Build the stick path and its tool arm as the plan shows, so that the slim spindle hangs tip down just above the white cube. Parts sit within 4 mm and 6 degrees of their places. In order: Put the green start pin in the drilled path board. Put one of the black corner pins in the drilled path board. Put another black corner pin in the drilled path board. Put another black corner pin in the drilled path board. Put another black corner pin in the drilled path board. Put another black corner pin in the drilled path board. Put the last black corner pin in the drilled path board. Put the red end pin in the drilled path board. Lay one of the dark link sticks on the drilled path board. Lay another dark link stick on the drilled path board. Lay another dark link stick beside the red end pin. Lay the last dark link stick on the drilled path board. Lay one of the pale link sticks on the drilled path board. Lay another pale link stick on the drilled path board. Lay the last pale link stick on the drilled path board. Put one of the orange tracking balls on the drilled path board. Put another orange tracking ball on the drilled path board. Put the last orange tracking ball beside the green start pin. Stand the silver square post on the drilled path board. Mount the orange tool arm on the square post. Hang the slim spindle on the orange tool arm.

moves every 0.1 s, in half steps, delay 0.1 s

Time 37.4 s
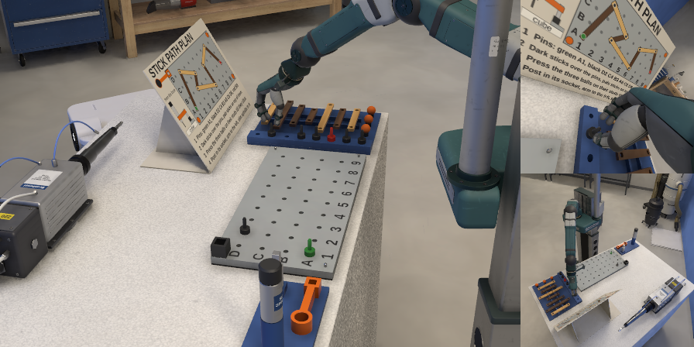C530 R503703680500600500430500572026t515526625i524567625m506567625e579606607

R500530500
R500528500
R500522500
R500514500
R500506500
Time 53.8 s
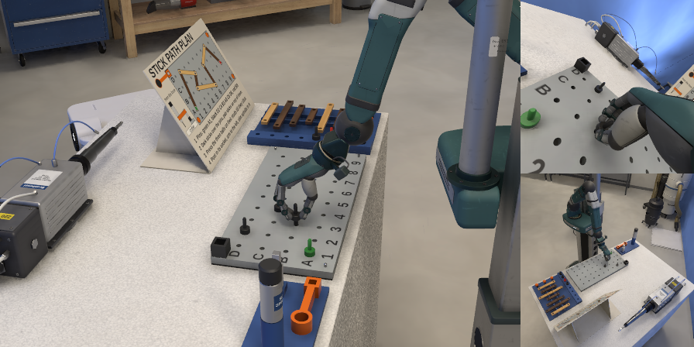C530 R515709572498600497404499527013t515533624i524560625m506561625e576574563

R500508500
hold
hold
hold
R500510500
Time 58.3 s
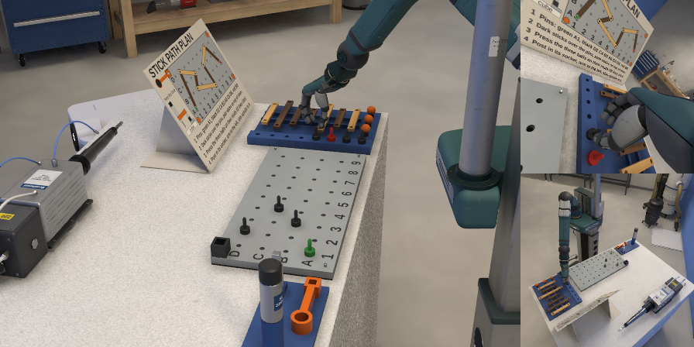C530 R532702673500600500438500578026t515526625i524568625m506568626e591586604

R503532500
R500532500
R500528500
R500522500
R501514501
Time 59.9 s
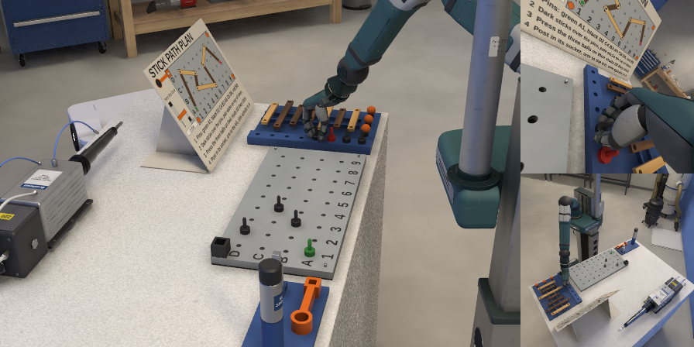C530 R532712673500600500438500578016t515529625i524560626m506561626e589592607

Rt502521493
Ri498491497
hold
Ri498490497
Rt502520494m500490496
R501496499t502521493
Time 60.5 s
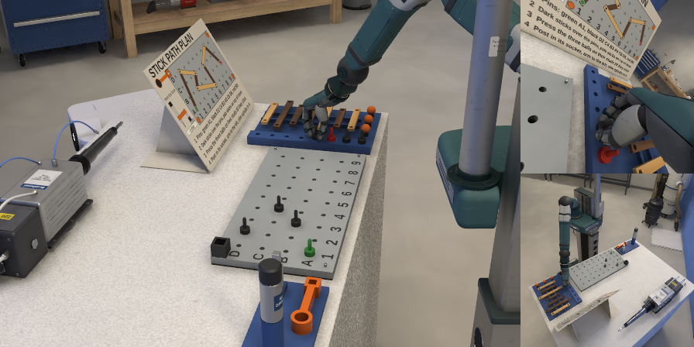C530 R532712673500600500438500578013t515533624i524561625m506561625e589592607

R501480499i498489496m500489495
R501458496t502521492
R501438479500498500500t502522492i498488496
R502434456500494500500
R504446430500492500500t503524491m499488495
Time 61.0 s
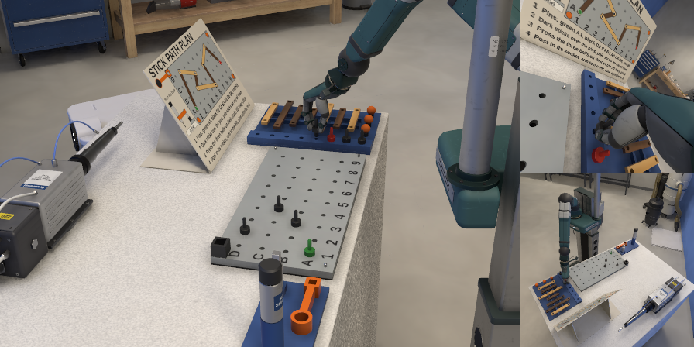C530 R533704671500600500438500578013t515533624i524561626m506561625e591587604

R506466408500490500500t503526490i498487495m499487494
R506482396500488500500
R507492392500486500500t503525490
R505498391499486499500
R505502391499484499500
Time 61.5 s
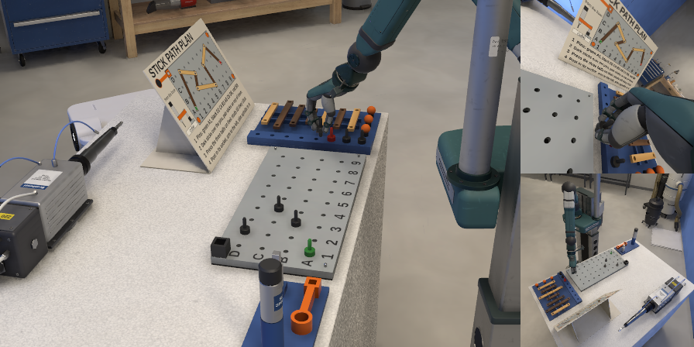C530 R534696648499600501430499572012t515533624i524561625m505561625e594573592

R505502391499484499500
R505502391499484499500
R504506392499482499500
R504512395500482500500
R502526412500484500500
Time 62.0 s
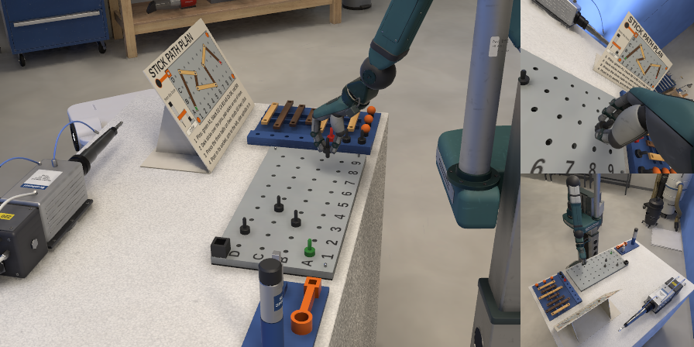C530 R536696620500600501420500560012t515533624i524561625m505561625e595566580

R500536435497488500500
R498540460
R498534479500496500500
R498524493500498500500
R500516497
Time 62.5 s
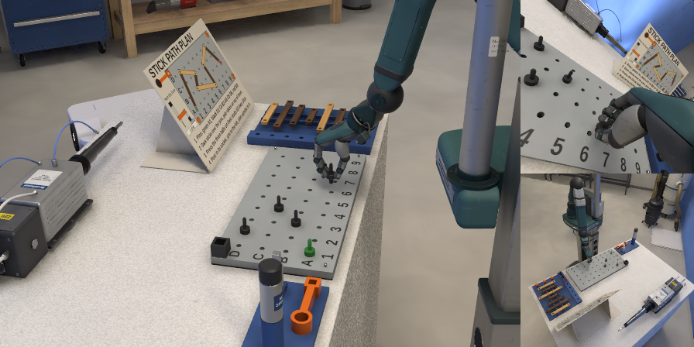C530 R537704606500600500415500553012t515533624i524561625m505561625e589569578

R499510499
R500506500
R500502500
hold
hold
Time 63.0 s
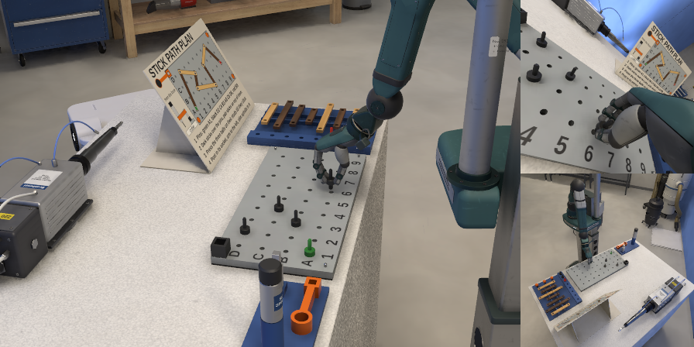C530 R537707606500600500415500552012t515533624i524561625m505561625e587571579

R497500500499502499500
R497504500
R497506500499502499500
R500508500t502525490i497486495
R500508500
R500508500500500500500
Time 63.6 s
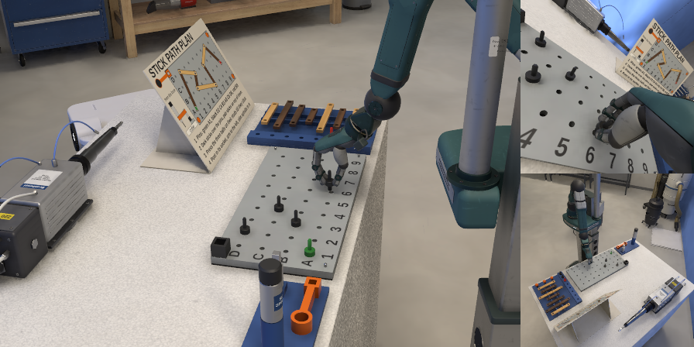C530 R536708606501600499415501553012t515533624i524561625m505561625e586571580

R500508500t502521492i497488495m501489495
R500508500
R500508500t502523491
Rt502526490i498487495m500488495
hold
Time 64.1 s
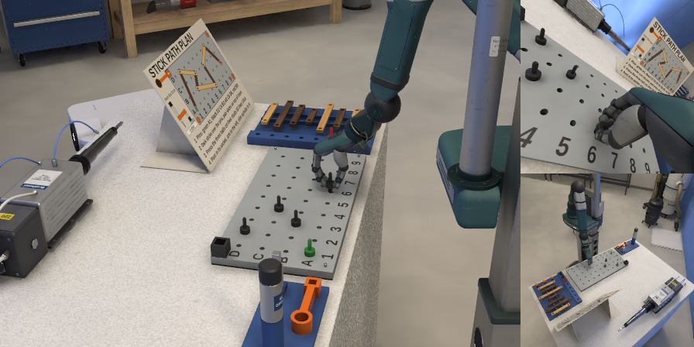C530 R536709606500600499415501553013t515532624i523560625m507560625e585573580

Rm499489496
R501504499
R501498499
R500492500
R500488500
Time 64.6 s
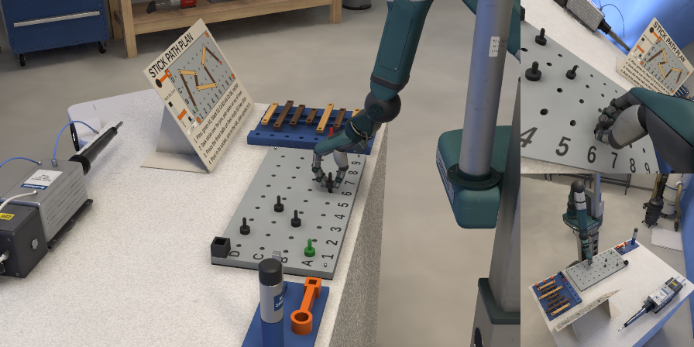C530 R536709606501600499415501553013t514533624i524560625m506561625e585572580

R501486499t504526490m500487494
R501490499
R500494500
hold
hold
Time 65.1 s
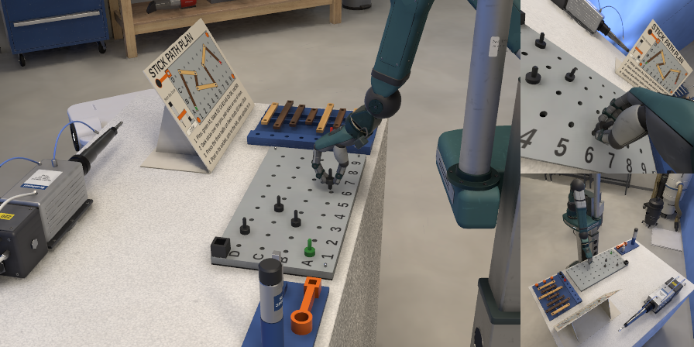C530 R536707605501600499415501553013t514533624i524560625m507561626e587570579

hold
R500502500501498499500
R503504500503496500500
R503504500504496498500
R503506500503496497500
R501508501
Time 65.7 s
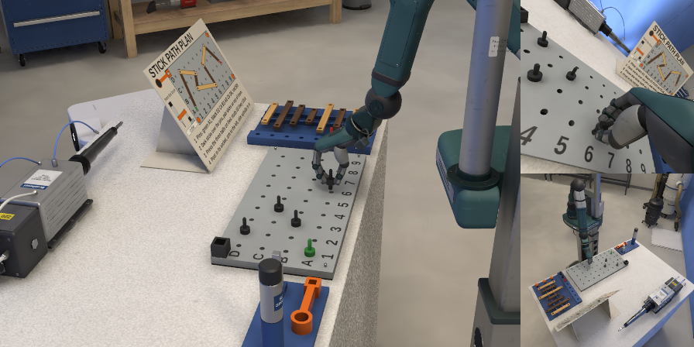C530 R537707606501600500414501551013t514533624i524560625m507561626e587571579

R501510501
R500510500
R500510500
R500508500
R500508500501500501500t505526490
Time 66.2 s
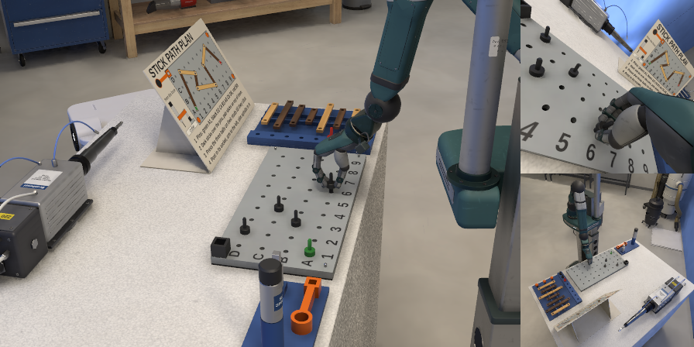C530 R537710606502600501414502551013t514533624i524560625m507561626e585573580

hold
hold
hold
R500510500
R500518500t503520493i498490497m499491496
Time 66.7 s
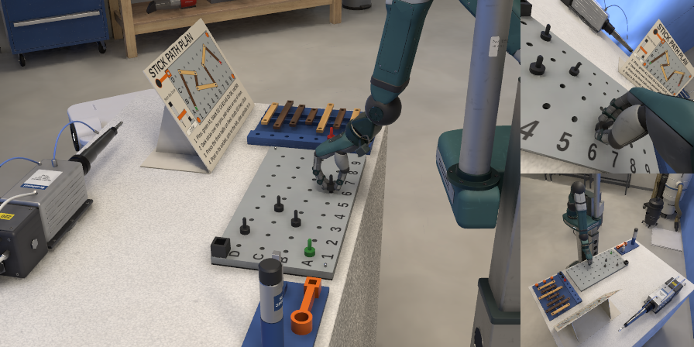C530 R537711606502600501414501550013t515532624i524560625m507561625e584573581

R500514500t501507498i499497499m500497499
Rt500499500i500501500m500501500
Rt500497500i500503500m500503500
Rt500495500i500505500m500505500
Rt500494500i500507500m500507500
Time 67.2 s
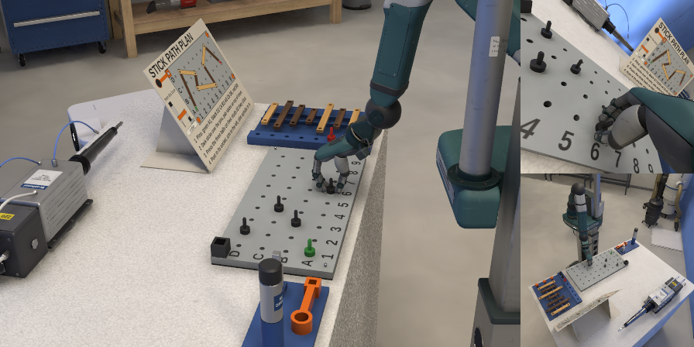C530 R537713606502600501414501550016t515531625i524562625m507562626e583575582

Ri499507500
Rt500495500i499506500m499504500
R501500499
R501480499
R501456501t500502500m500499500
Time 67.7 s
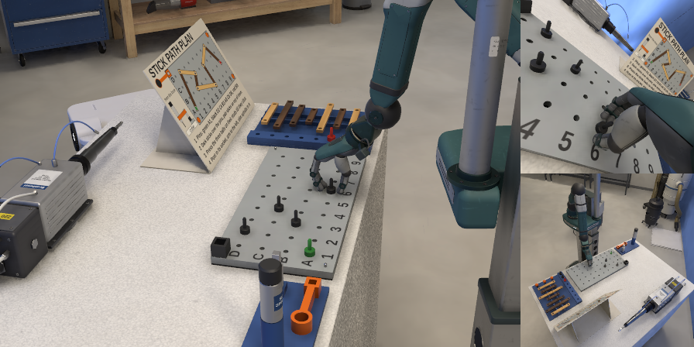C530 R537713606502600501414501550030t515524624i523570625m506569625e583575581

R503430514500504500500t501510499i500497500m500496499
R508422529500508500500t500502500m500498500
R515444563500516500500i500501500
R522474594500522500500i500498500
R526494614500526500500t500499500
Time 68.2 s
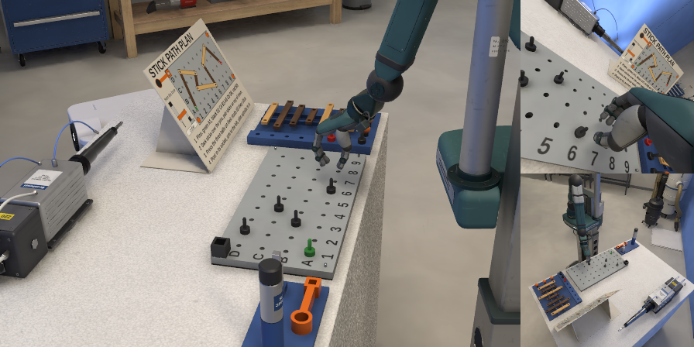C530 R538698612501600501417500555025t515528624i523569625m506567625e594565578

R529500616500526500500
R530500615500526500500
R530500615501524501500
R532500616501522501500
R532500616501522501500
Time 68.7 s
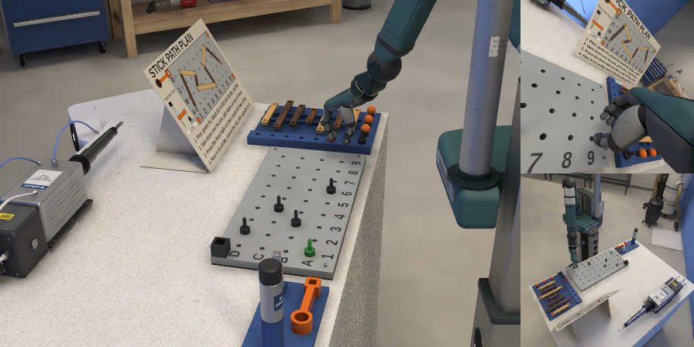C530 R544697638501600500430501571025t515527624i523567625m506567625e598569589

R528500605501518501500
R525502591501516501500
R520512567500510500500
R513520542500506500500
R506520520
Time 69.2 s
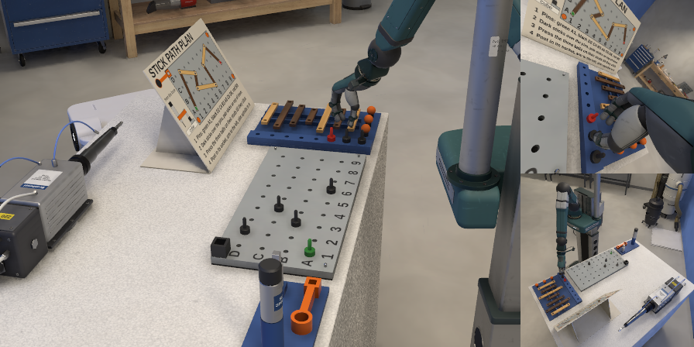C530 R551698665500600499443501582025t515527624i523567625m506567625e600575600

R505516507
R503510500501500501500
R501506499
hold
R500502500
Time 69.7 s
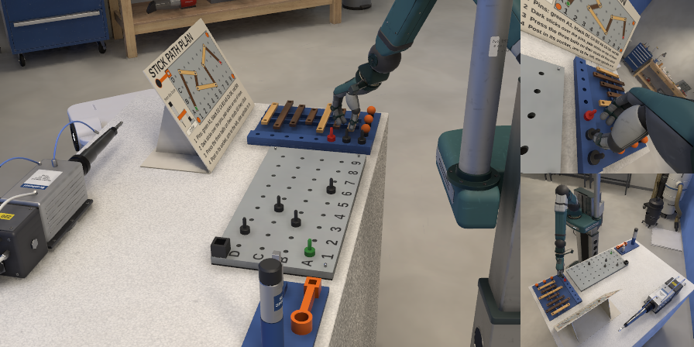C530 R551702668500600500445500583025t515527624i523567625m506567625e600578603

hold
hold
R501512501
R503524500
R503532500
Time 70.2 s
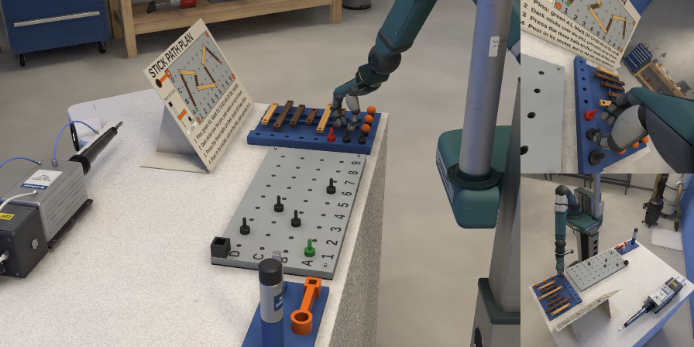C530 R551703668500600500445500583025t515527624i523567625m506567625e599579603

R500530500
R500526500
R501524499
R500516500
R500508500
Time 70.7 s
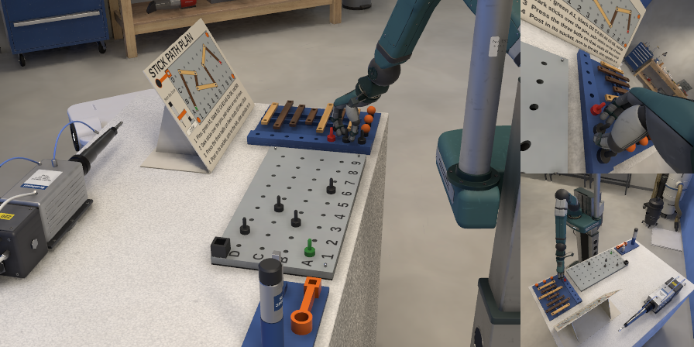C530 R552710668500600500445500583025t515527624i523567625m506567625e597584606

R500502500500500500500
hold
Rt500504500i500497500m500495500
hold
Rt500504500i500497500m500495500
Rt500503500i500496500m500495500
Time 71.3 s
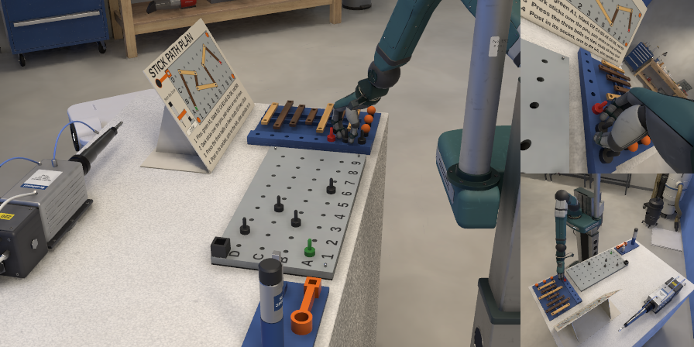C530 R552712668500600500445500583020t515529624i523565625m506564625e597584607

Rt500499500m500499499
Ri500496500m500500499
Ri500496500
Rt500501500i500501500
Rt501511498i500498499m500496499
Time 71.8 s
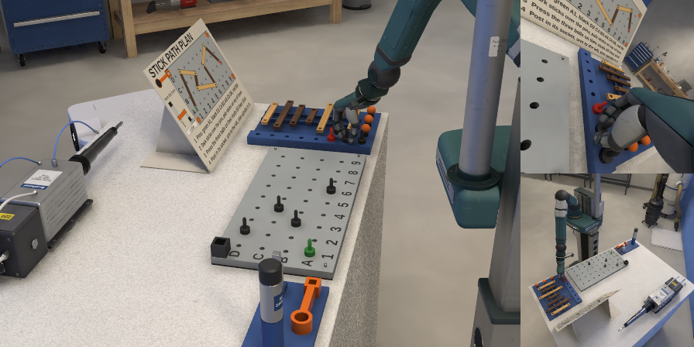C530 R552712668500600500445500583018t515528624i524561625m506562625e597584607

Rt501517496i499495498m500493498
Rt501513496m500494498
Rt501514496i499493498m500493497
Rt501516494i499492497m499492496
Ri499491497
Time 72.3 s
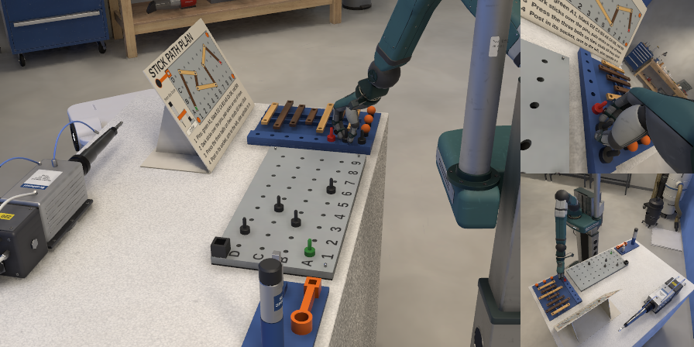C530 R552712668500600500445500583014t515532624i524561625m506561625e597584607

Rt501518494i498490497m499490496
R500496500t502518494
R500480500t502519494
R500458497
R489440482500496500500t502520493i498489496
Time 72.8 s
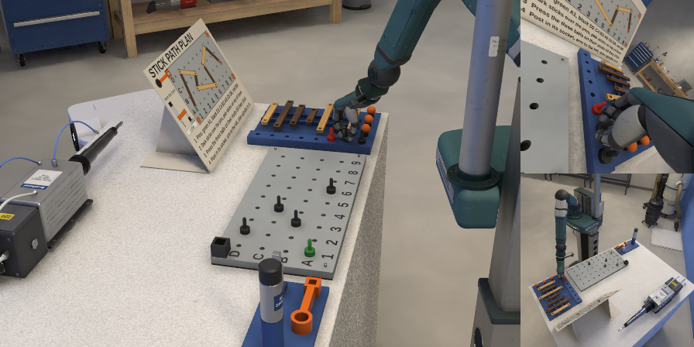C530 R552710668500600500445500583013t515532624i524560625m505560624e597583606

R474432463500492500500m500490496
R459446441500486500500t502521493
R446466423500482500500t502523491i498488495m500489495
R440484415499480499500t502524491i498487495
R435494411499478499500
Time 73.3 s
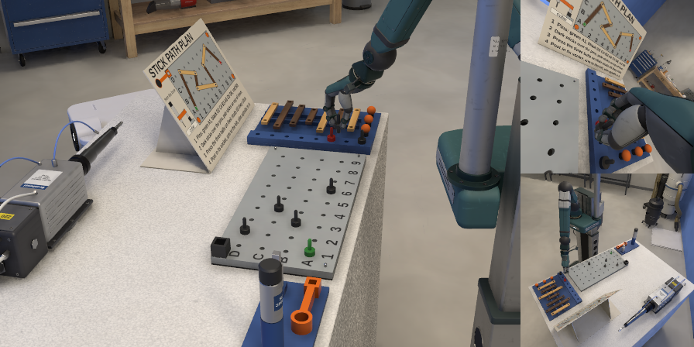C530 R546697659500600501439499579013t515532624i524560625m506560625e598573595

R435498408500478500500
R435500408500478500500
R435500408499478501500
R435500408499478501500
R435504408500478500500
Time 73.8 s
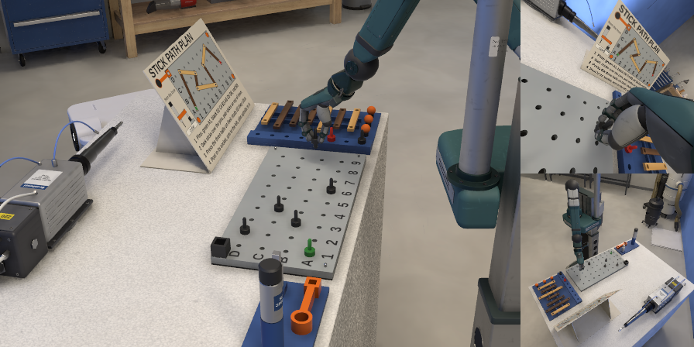C530 R528696634500600501423500564013t515532624i524560625m506560625e591571586

R437512412500478500500
R447524424500482500500
R461536442499486501500
R476538464
R488534484
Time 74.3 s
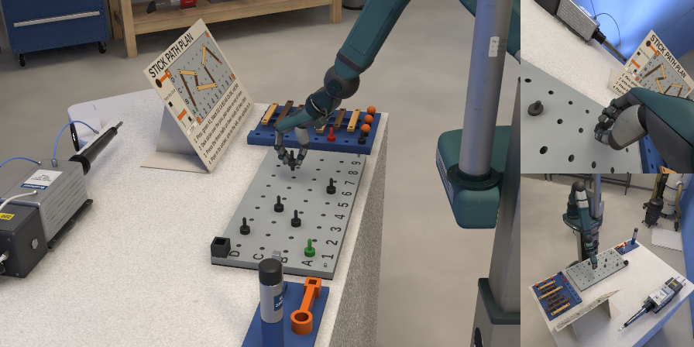C530 R514700614500600501413500549013t515532624i524560625m506560625e583574579

R495524493500498500500
R500516497
R500508497500500500500
R500506500
hold
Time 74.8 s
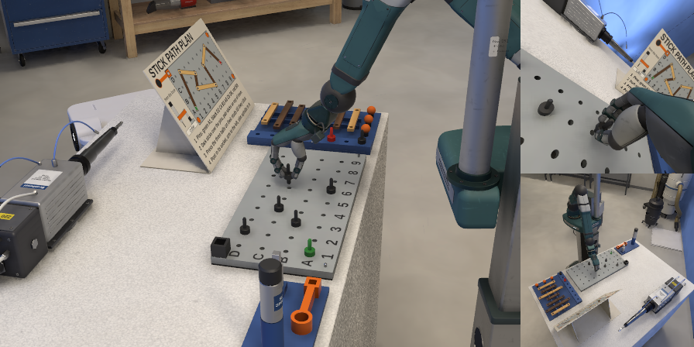C530 R513706612500600500412500548013t515532624i524560625m506560625e579578580

hold
hold
R503502497501498501500
R504504498503498503500
R504508498503498503500
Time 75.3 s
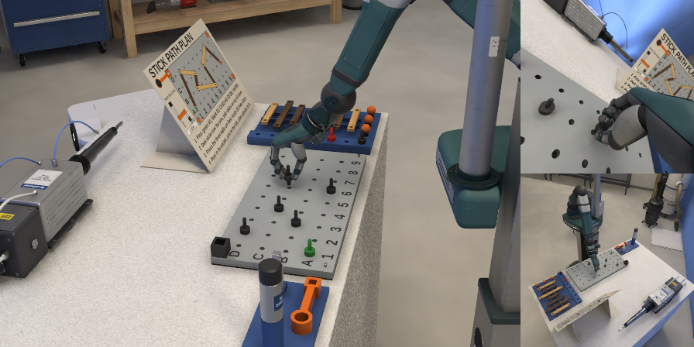C530 R513707612500600501412499547013t515532624i524560625m506560625e579578580

R503510500
R500510500
R500508500
R500508500
R501510499
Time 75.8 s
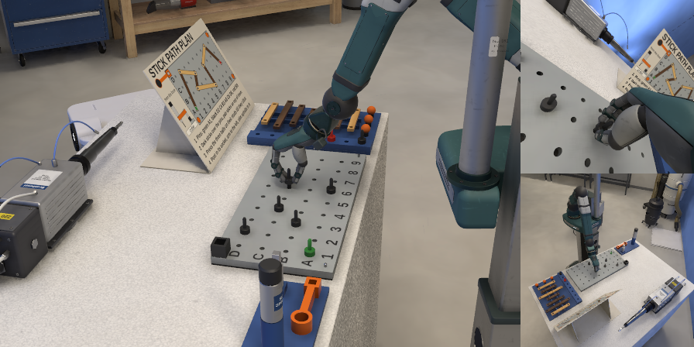C530 R513709612499600502412498547013t515532624i524560625m506560625e578579581

hold
hold
hold
Rt503524491m500488494
hold
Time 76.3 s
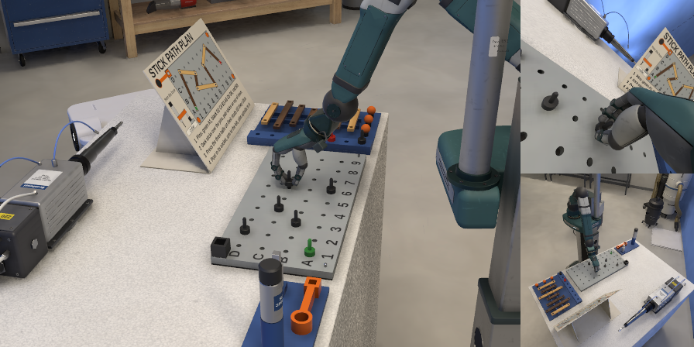C530 R513710612498600502412498547013t515532624i524560625m506560625e577580581

R501504501
R501514501
R500516500t502512497i498493498m500494498
Rt499500500i500499500m500499500
Rt500498500i500502500m500502500
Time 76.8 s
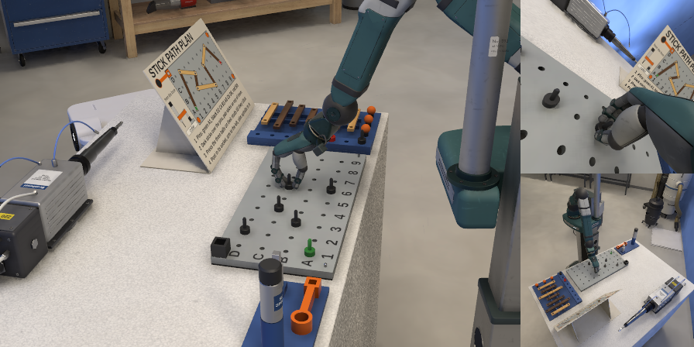C530 R513713612499600502412498547014t516531624i524560625m507560625e576582581

Rt500496500i500504500m500504500
Rt500496500i500505500m500505500
hold
hold
Ri500502500m500501500
R500488500m500501500
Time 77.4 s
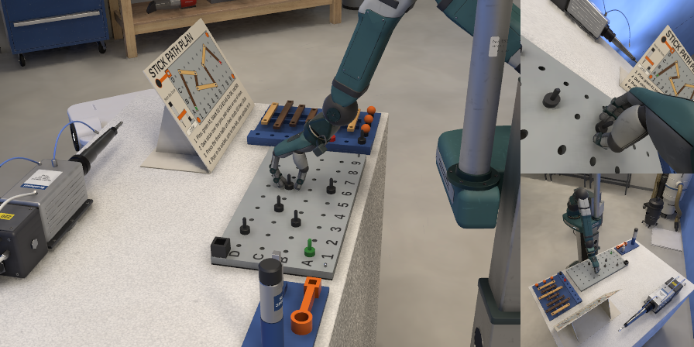C530 R513713612499600502412498547024t515526624i524566625m507566625e576582581

R500468500
R506444505500502500500
R513426512500504500500
R530432533499508499500
R552460559499516499500
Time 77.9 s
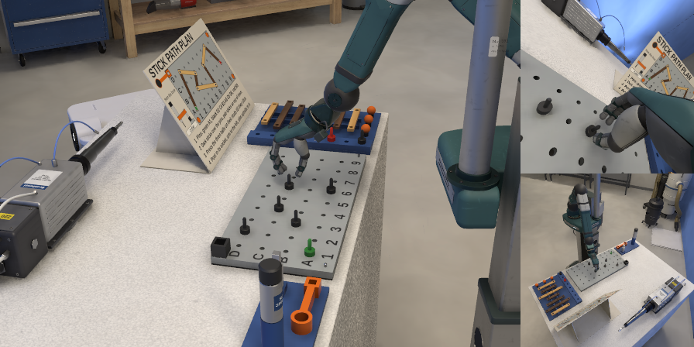C530 R514702613498600502412498548026t515526624i524567625m507567625e582575579

R570486578499522499500
R576498583499524499500
R577500585500524500500
R576500586500524500500
R577500587500524500500
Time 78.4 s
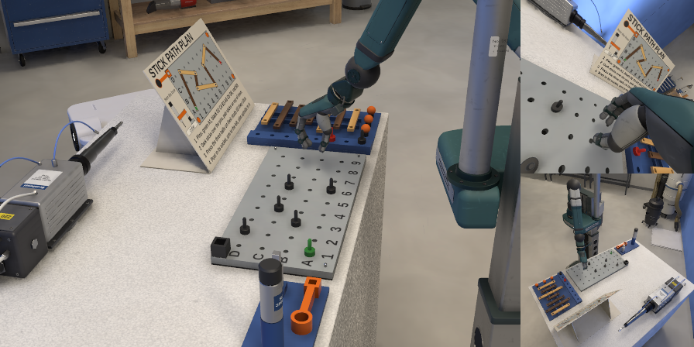C530 R530697631499600501423499563026t515526624i524567625m507567625e592570585

R580500587499524499500
R580500587499524499500
R580500587500524500500
R574500582500522500500
R567502572500520500500
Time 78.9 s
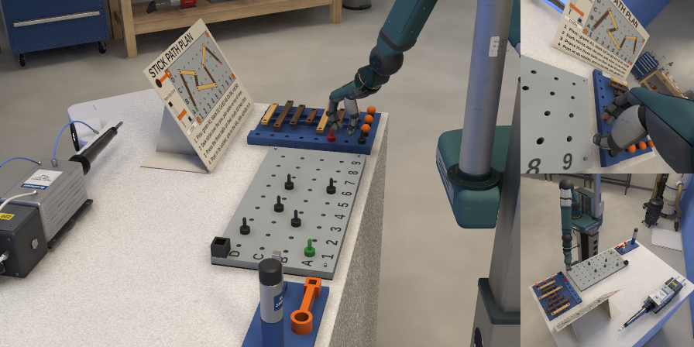C530 R550697653500600500439500579026t515526624i524567625m507567625e600571594

R553508557500516500500
R537516537500510500500
R521520519
R509516508
R503512503
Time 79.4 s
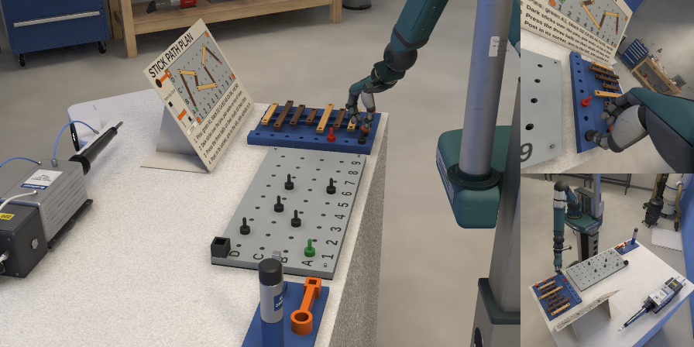C530 R561700665500600500449500586026t515526624i524567625m507567625e604574601

R501508501500500500500
hold
R501502499
hold
hold
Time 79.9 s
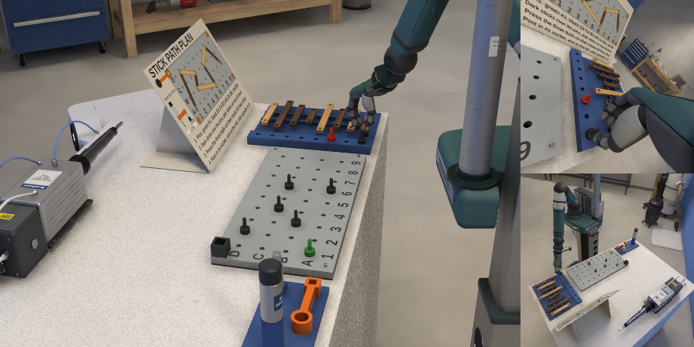C530 R561702665500600500449500586026t515526624i524567625m507567625e604575602

hold
R500514500
R500526500
R500532500
R500530503
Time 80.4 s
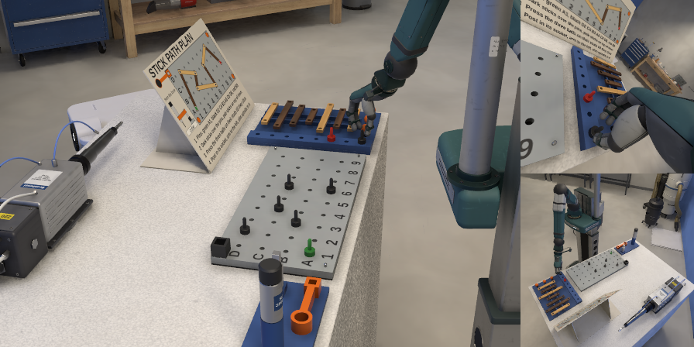C530 R561706665500600500449500586026t515526624i524567625m507567625e603577603

R500528500
R500522500
R500514500
R501508501
hold
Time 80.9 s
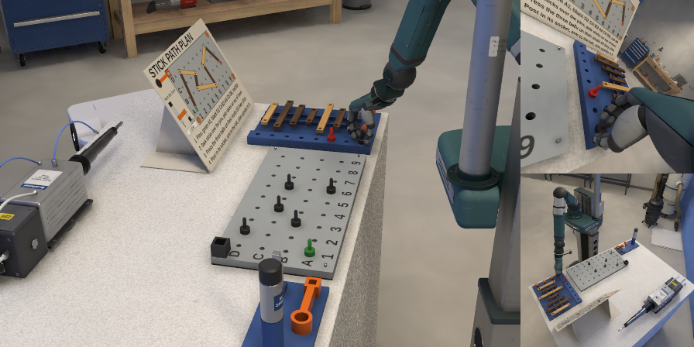C530 R561711665500600500449500586026t515526624i524567625m507567625e601581606

hold
Rt500505500i499495500m500495500
hold
Rt500505500i500495500m500495500
Rt500504500i500495500m500495500
Rt500499500i500495500m500499500
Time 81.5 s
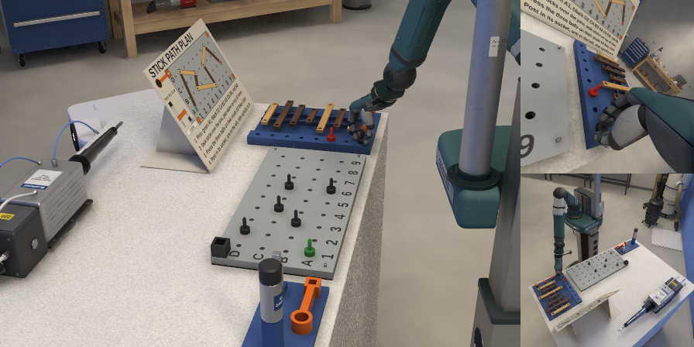C530 R561712665500600500449500586018t515530625i524563625m507563625e601581607

Rt500504499i500498499m500498499
Rt501515495i499495498m499494497
Rt503525491i498492496m499490495
Rt502519494i498493498m499492497
Ri498492497m500491496
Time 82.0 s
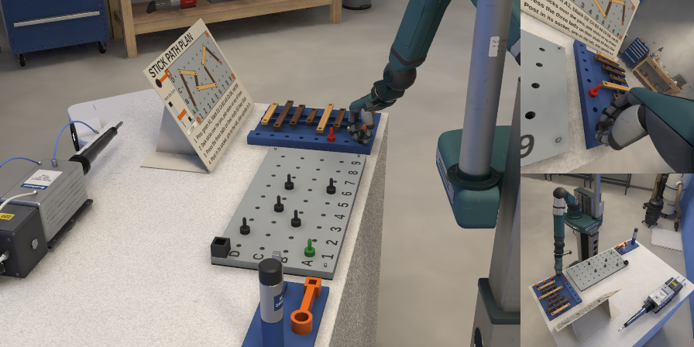C530 R561712665500600500449500586014t515532624i524561625m506561625e601581607

R500500500
Ri499491497
hold
R500496500
R500478500
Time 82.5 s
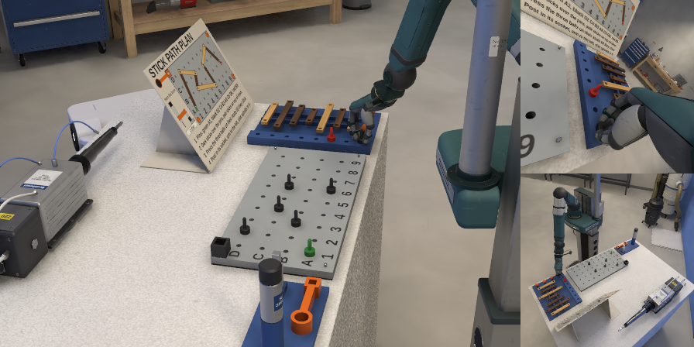C530 R561712665500600500449500586014t515532624i524561625m506561625e601581607

R497456497
R478438488500494500500
R455432478500490500500
R429446468500484500500
R411466458500480500500
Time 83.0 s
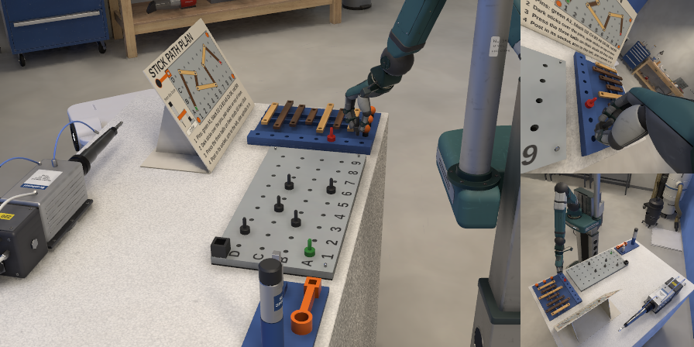C530 R558702664500600500447500584013t515532624i524561625m507561625e602574600

R402484453500478500500
R398494452500478500500t502518494i498491497
R396498450500478500500t502521493i498490497m499490496
R396502448499480501500t502522492i498489496m499489495
R396504448499480501500t502524491i498488496m499488495
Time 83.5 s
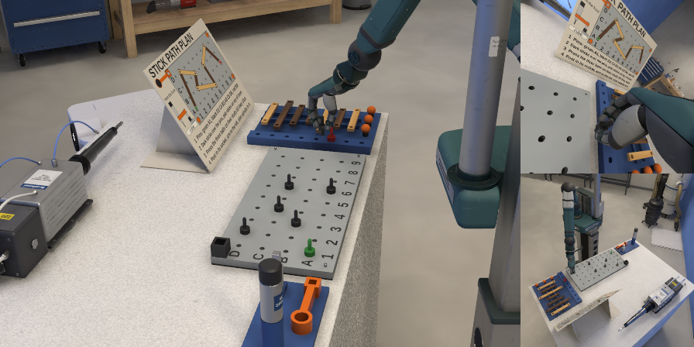C530 R533695652500600500431500572013t515532624i524561625m506561625e593574593

R400510449500482500500
R415522457500484500500
R432534465501488501500
R458538478500492503500
R478536488t502521492i498490496m500489495
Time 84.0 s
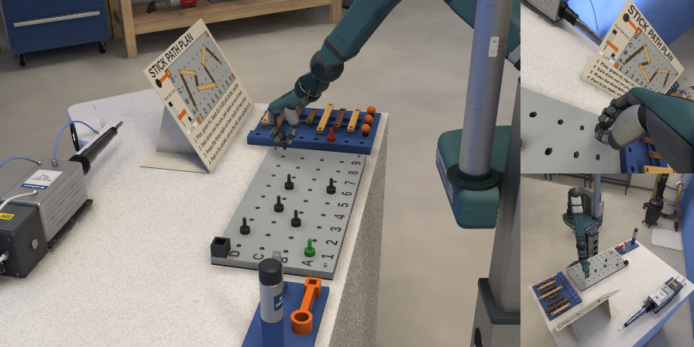C530 R510700641501600500420500560013t515533624i524560625m506561625e582582590

R493526496t502518494i498491497m500490496
R499516499t502516494i498492497m500491496
R501510499500500500500
R501508499
hold
